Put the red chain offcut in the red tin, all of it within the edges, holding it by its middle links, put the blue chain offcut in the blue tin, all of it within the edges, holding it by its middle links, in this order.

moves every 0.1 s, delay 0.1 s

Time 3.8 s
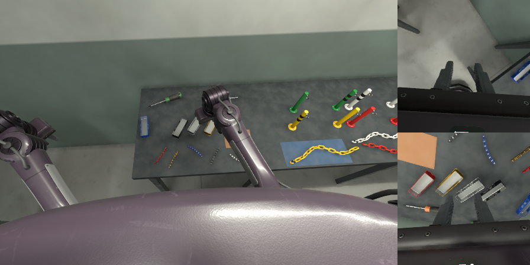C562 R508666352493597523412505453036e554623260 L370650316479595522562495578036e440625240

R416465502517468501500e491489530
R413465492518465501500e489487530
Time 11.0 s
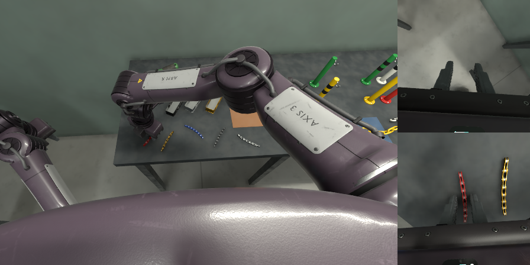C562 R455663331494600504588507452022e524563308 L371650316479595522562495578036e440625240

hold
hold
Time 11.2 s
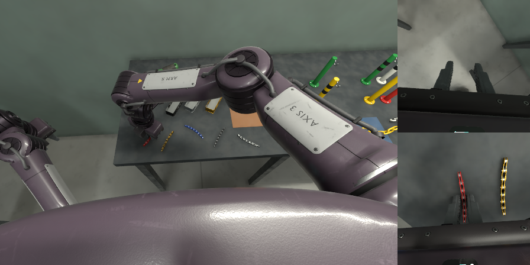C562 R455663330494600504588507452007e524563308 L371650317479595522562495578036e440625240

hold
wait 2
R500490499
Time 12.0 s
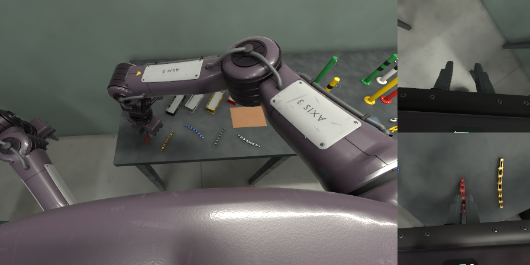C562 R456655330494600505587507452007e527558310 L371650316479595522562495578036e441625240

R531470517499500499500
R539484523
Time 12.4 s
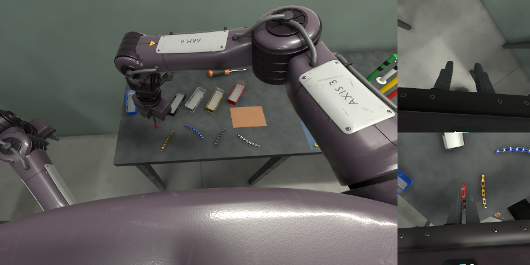C562 R467642338495600504588507452007e538551315 L371650316479595522562495578036e441625240

R545500526499499499500 Le498500501
R545501525
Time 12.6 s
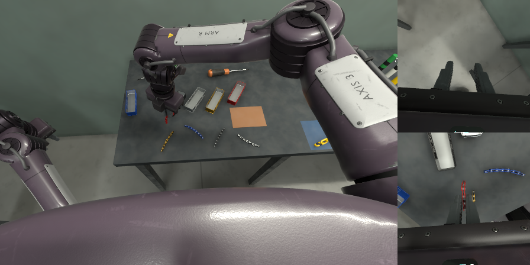C562 R477643344496600503588505452007e546549316 L371650316479595522562495578036e441625240

R545500526500500499500
R545498527500500499500
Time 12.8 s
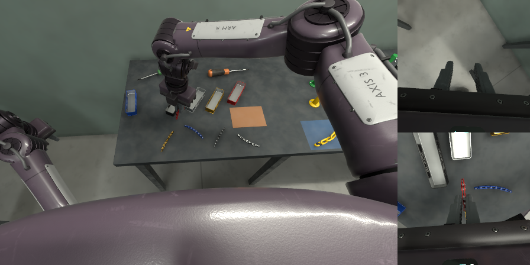C562 R487643350496600502588504453007e552548318 L371650316479595522562495578036e440625240

R546500526
R546500526499500499500e518496500
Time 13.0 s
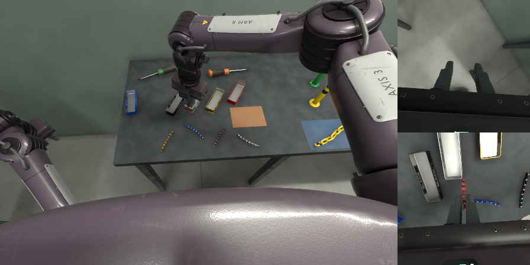C562 R496642356497600502588504453007e558548318 L371650316479595522562495578036e440625240

R545500526e513496499
R545500526500500499500
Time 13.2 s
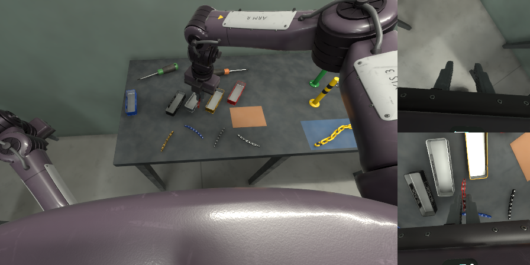C562 R506643362497600502588503453007e563547318 L370650316479595522562495578036e440625240

R545499526500500499500
R545499527
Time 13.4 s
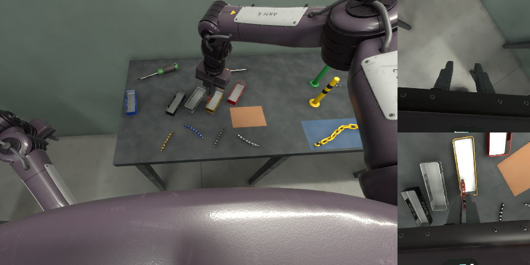C562 R516643368498600501588502453007e566546317 L371650316479595522562495578036e440625240

R545500526500500499500
R543500524
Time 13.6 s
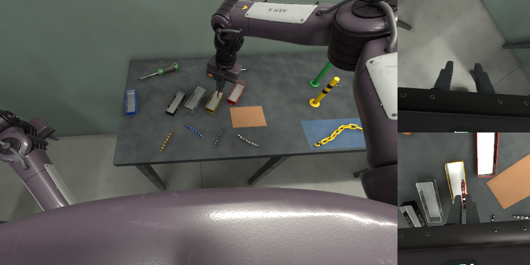C562 R525642374498600501588502453007e568546317 L370649316479595522562495578036e440625240

R539499523500500499500
R531499517
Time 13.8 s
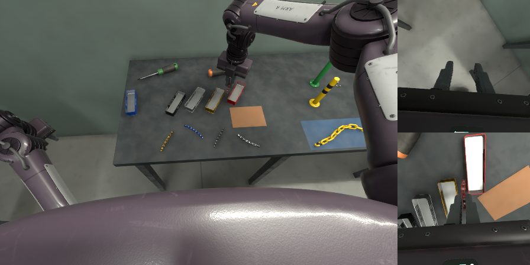C562 R535643380499600501588501453007e568547317 L370649316479595522562495578036e440625240

R520499510
R511499504
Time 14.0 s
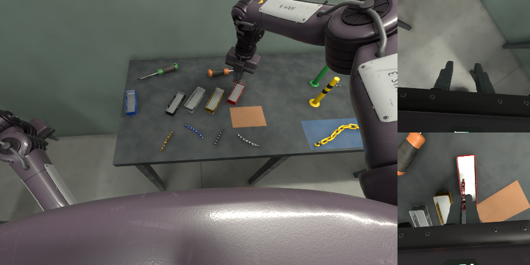C562 R542643385500600500588501453007e567548317 L370649316479595522562495578036e440625240

hold
hold
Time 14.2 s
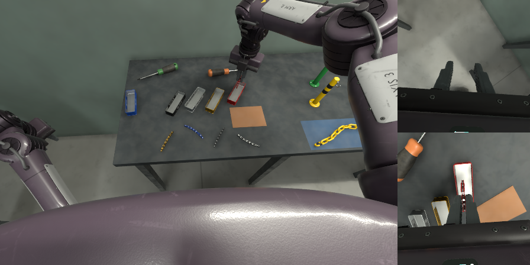C562 R544643386500600500588501453007e566549317 L370649316479595522562495578036e440625240

hold
hold
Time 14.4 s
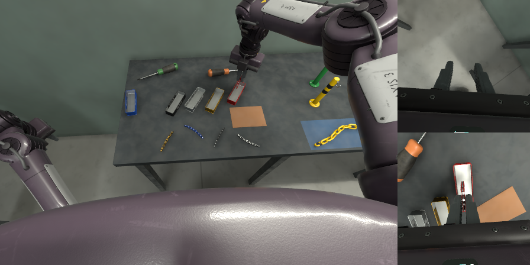C562 R544643386500600501588500453007e566549317 L370649316479595522562495578036e440625240

hold
hold
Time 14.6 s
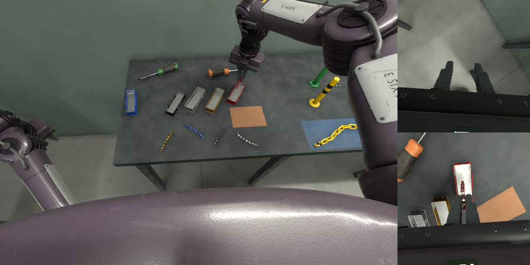C562 R544643386500600501588500453007e566549317 L370649316479595522562495578036e440625240

hold
hold
R500508496499500500500
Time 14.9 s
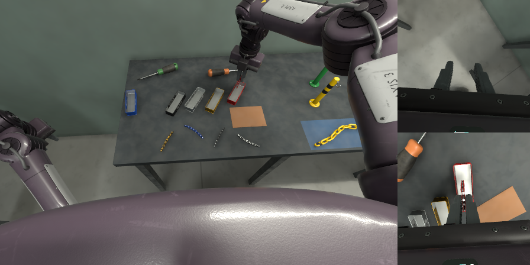C562 R544643386500600501588500453007e566549317 L370649316479595522562495578036e440625240

R499516494
R498525493
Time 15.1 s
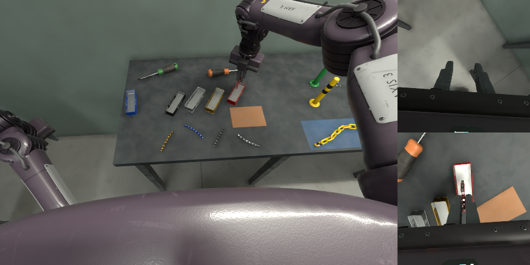C562 R544644386500600500588500453007e565550317 L370649316479595522562495578036e440625240

R499529494
R500528496
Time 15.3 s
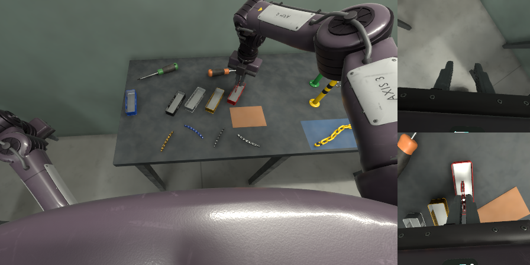C562 R544649385500600499588500453007e565553317 L370649316479595522562495578036e440625240

R501523498
R500518498
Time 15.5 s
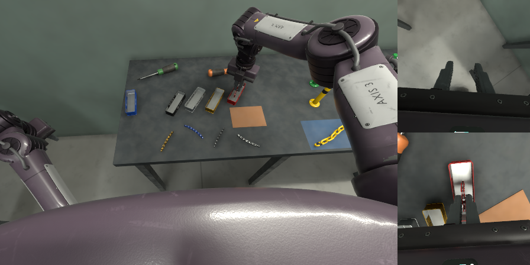C562 R544656384500600499588500453007e563557317 L370649316479595522562495578036e440625240

R501514498501500500510
R501508498501500500506
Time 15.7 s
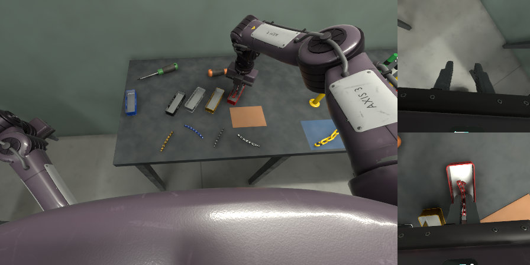C562 R543660384500600499588500453007e561560317 L370649316479595522562495578036e440625240

hold
hold
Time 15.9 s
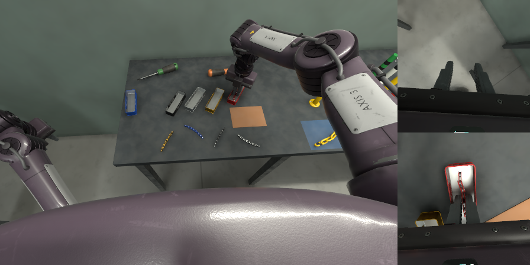C562 R544663384500600500588500453007e561562317 L370649316479595522562495578036e440625240

hold
hold
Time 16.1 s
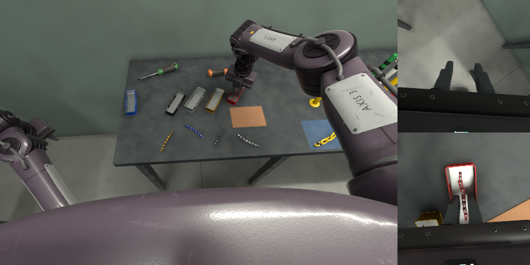C562 R543663384500600500588500453013e561562317 L370649316479595522562495578036e440625240

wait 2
R501490498 L511499501
R501480498500500500538 L523498504500500499500
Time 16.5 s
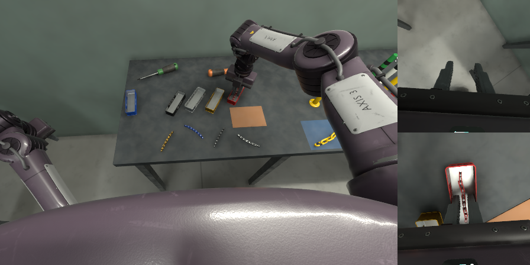C562 R544662384500600500588500453013e561562317 L371649316479595522562495578036e440625240

R501472497 L536497507500500497500
R501467497 L546497510499500497500
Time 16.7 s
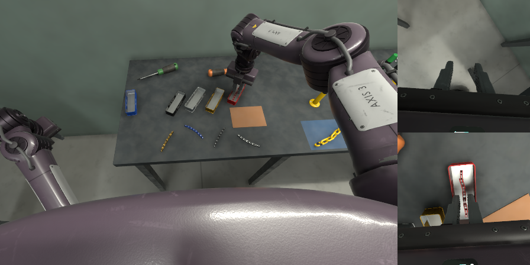C562 R544657384500600500588500453013e563559317 L377649318480595522562495578036e441625238

R501461498 L552497511499500497500
R501458498 L553498510499500496500
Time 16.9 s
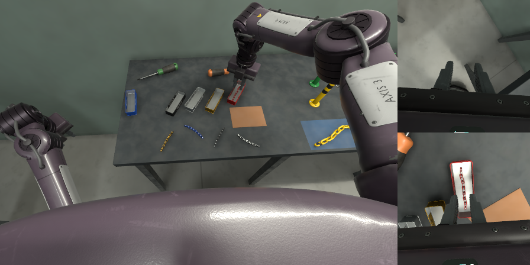C562 R543649384500600500588500453027e566554317 L388649320482596522562494578036e441625235

R501465497 L553498510499501496500
R500477497e498486499 L553497510499501496500
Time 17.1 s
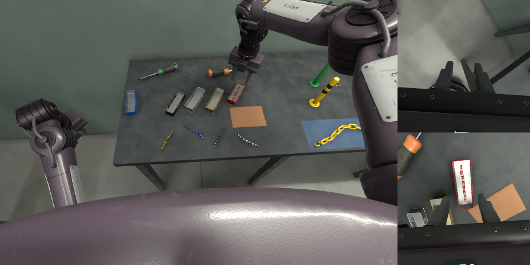C562 R544640384500600501588500453051e568548317 L399648323485597521562493578036e440625232

R500489498 L554497509499500496500
L554497509500500496500
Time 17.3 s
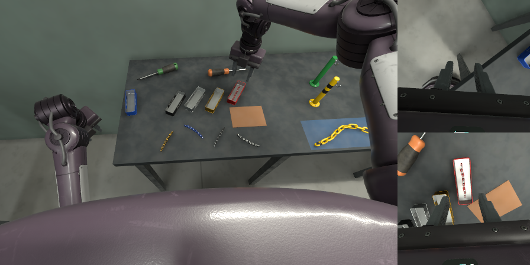C562 R543636384500600500588500453051e569544317 L411647325488597520562492578036e438625232

L554498509500501496500
R501499498 L554498508499501496500
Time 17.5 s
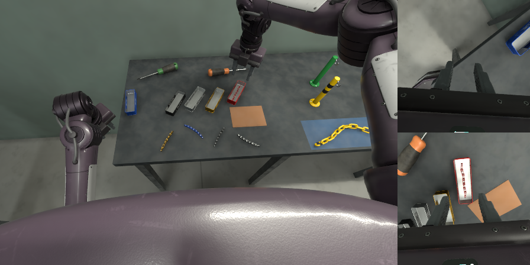C562 R543636384500600500588500453051e569543317 L423647327490597520562490578036e436625232

R501499498 L554497507499500496500
L554497507499500495500
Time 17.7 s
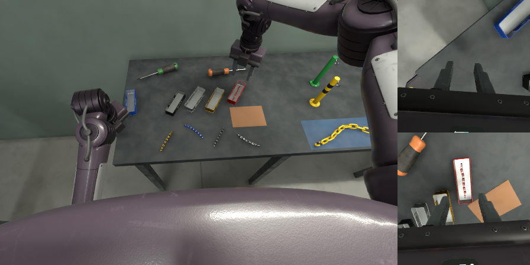C562 R543636384500600500588500453051e569543317 L435647329493598519562490578036e435625234

L554498506499501495500
L554498506500501496500
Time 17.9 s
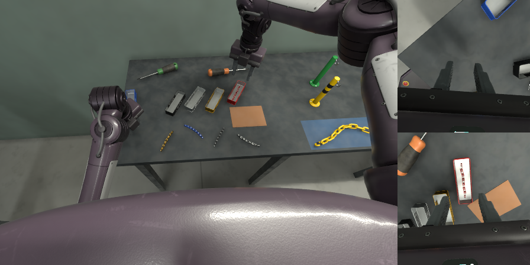C562 R543636384500600500588500453051e569543317 L447646331496598518561488578036e436625237

L554498505500500496500
L554498504499500496500
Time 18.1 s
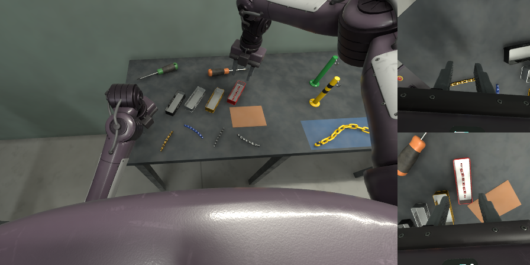C562 R543636384500600500588500453051e569543317 L459646332498598518561487578036e437625240

L554498503499501496500
L554498503499501496500
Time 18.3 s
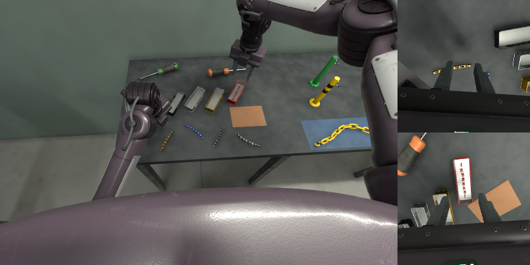C562 R543636384500600500588500453051e569543317 L471646333501599517561486578036e439624245

L552499502500500496500
L548499502500500496500
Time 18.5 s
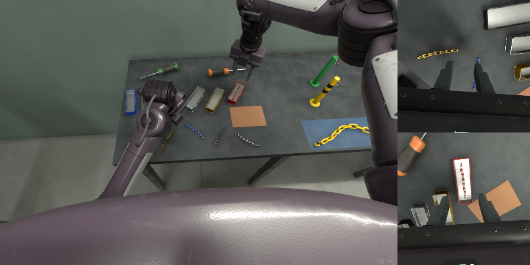C562 R543636384500600500588500453051e569543317 L482646334504599516561485578036e443624249

L537498501
L525498500500501498500
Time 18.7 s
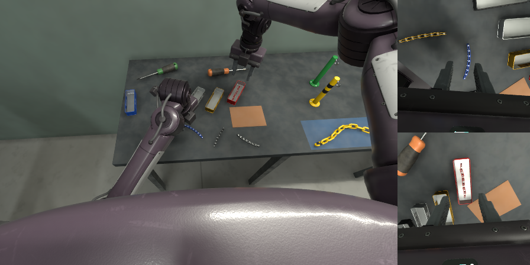C562 R543636384500600500588500453051e569543316 L492646335506599516560484578036e446623252

L512499499
L503499499500500499500
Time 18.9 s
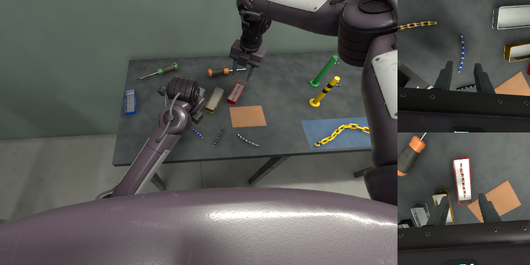C562 R543636384500600500588500453051e569543316 L497646335507599516561483578036e449623254

hold
hold
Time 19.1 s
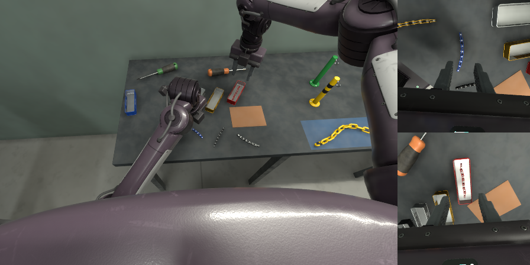C562 R543636384500600500588500453051e569543316 L497645335507599516561483578036e449623254

L499500499
hold
R499499498 L498500499
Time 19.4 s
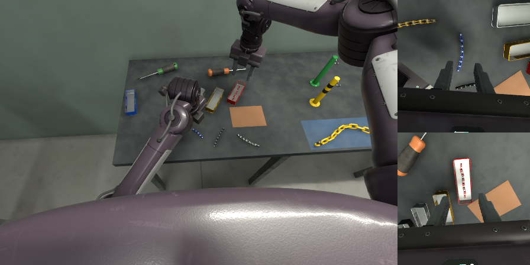C562 R543636384500600500588500453051e569543316 L497646335507598516560483578036e450623254

hold
L498500499
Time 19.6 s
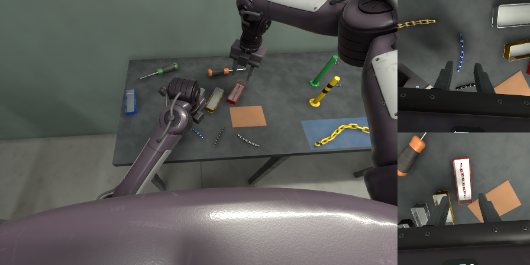C562 R543636384500600500588500453051e569543317 L497646335507598516560483578036e449623254

R499499498
hold
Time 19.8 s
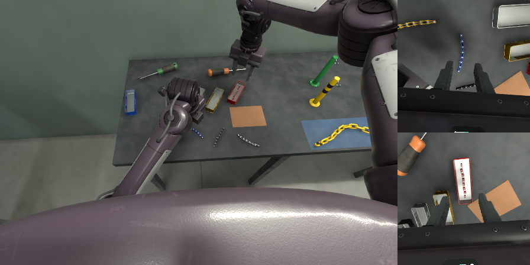C562 R543636384500600500588500453051e569543317 L497646335507598516561483578036e449623254

hold
L500505501497500501486
L501512502494500503500
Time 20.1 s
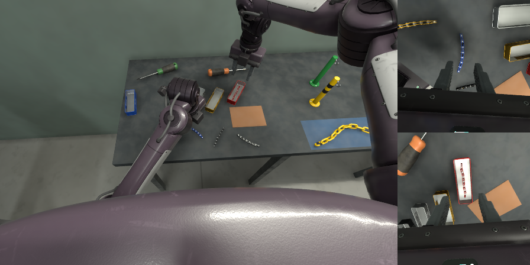C562 R543636384500600500588500453051e569543317 L497646335507598516561483578036e449623254

L502519503491500504500
L502525502490501505500
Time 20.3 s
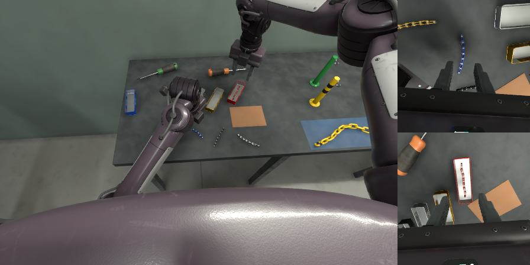C562 R543636384500600500588500453051e569543317 L497649336505599511561488578036e451622256

L501525501493501504500
L500523500497500502500
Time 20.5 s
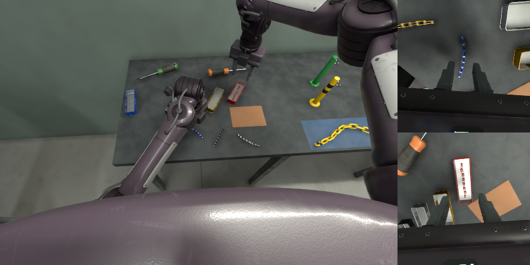C562 R543636384500600500588500453051e568543316 L497654337502600503562497579023e454621259

L500517499
L500512499
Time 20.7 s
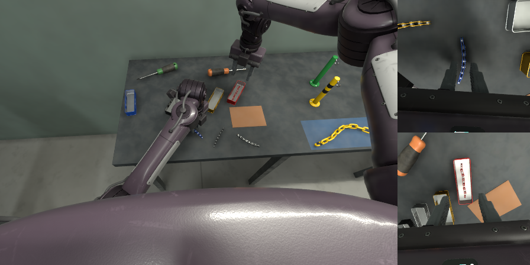C562 R543636384500600500588500453051e568543316 L498660337500600500562500579022e455621259

L499505499
L499501499
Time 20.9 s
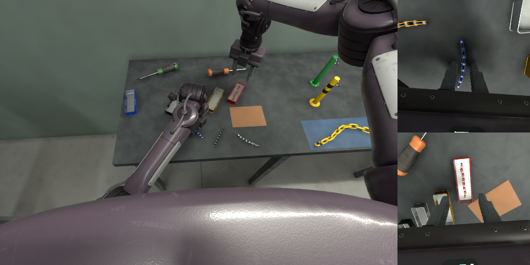C562 R543636384500600500588500453051e569543316 L498662337500600500562500579022e455621258

hold
L499500499500500500478
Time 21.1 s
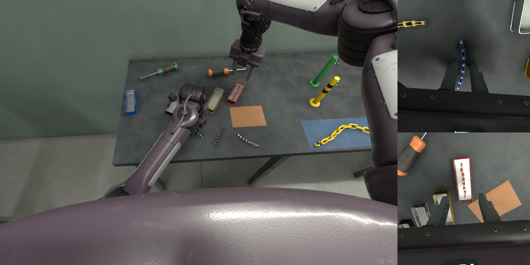C562 R543636384500600500588500453051e569543316 L498663337500600500562500579022e455621258

hold
hold
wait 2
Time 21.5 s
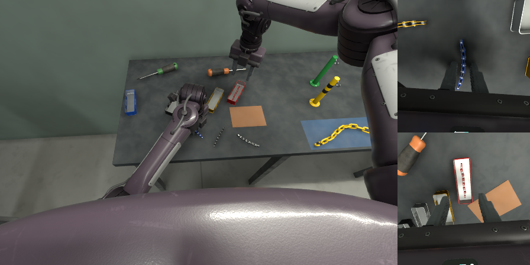C562 R543636384500600500588500453051e569543317 L498663337500600500562500579021e455621258

hold
hold
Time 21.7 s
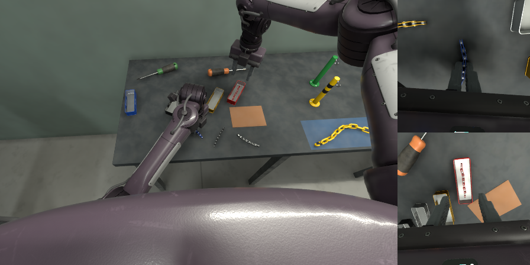C562 R543636384500600500588500453051e569543317 L498663337500600500562500579007e455621258

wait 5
Le505498497
hold
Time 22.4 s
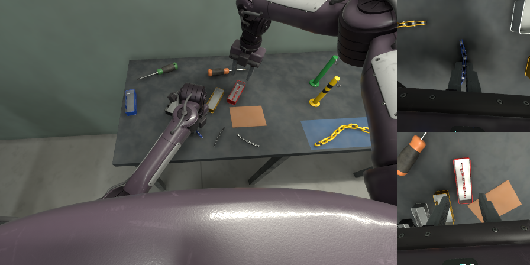C562 R543636384500600500588500453051e568543317 L498663337500600500562500579007e455621258

L499498499
L500490499501500499500e504499500
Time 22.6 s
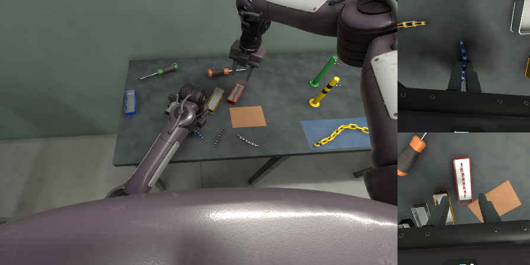C562 R543636384500600500588500453051e568544317 L498663337500600500562500579007e456621257

L500478500502501499500e504499500
L498465501505504499500
